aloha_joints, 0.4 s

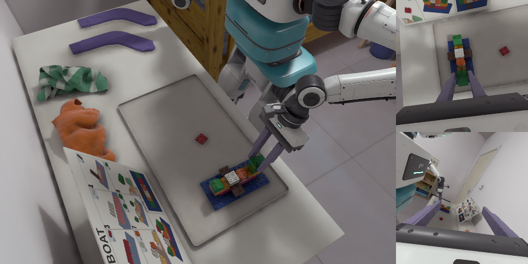R joints 21 25 34 125 -63 98 -47, 347 -195 396, 21 97 -7, 91 -17 38, 128. L joints 70 107 -92 141 -118 55 41, 320 392 89, 37 0 -93, -2 -100 0, 37. Torso joints 338. Base. Camera 668 667 814, -28 -50 -82, -88 48 0
[1.229, 1.863, -1.614, 2.454, -2.061, 0.966, 0.721, 0.29, 0.359, 0.443, 0.587, 2.181, -1.094, 1.712, -0.818, 1.00, 0.338, 0.000, 0.000, 0.000]

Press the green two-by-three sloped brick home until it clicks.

[1.262, 1.712, -1.484, 2.331, -1.810, 1.229, 0.644, 0.29, 0.358, 0.443, 0.587, 2.181, -1.093, 1.712, -0.819, 1.00, 0.338, 0.000, 0.000, 0.000]
